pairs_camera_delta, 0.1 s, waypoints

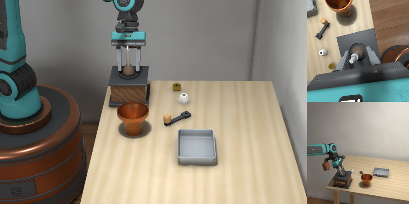R -83 -116 1701, 0 99 15, -100 -1 5, 50. Camera 939, -2 -84 -54

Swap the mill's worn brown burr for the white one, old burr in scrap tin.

position x=+0 y=+0 z=+0 grip=-23
